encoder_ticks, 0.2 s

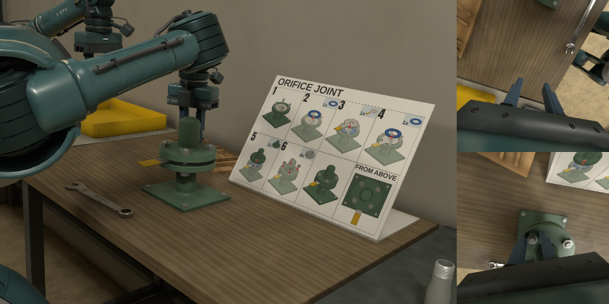R joints 109 -12 -103 65 -66 84 32, 436 136 127, 1 -1 -100, 67 -74 1, 27. L joints 125 86 -86 133 -60 115 -8, 256 333 222, 0 0 -100, -88 -48 0, 40. Torso joints 292. Base. Camera 53 -893 412, 41 87 -28, 91 -40 8
3291,1910,879,2792,1293,2999,2411,27,3470,3027,1064,3556,1363,3360,1956,40,292,0,0,2048

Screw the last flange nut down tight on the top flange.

3313,1912,896,2783,1306,3024,2405,27,3470,3027,1064,3556,1364,3360,1957,41,292,0,0,2048
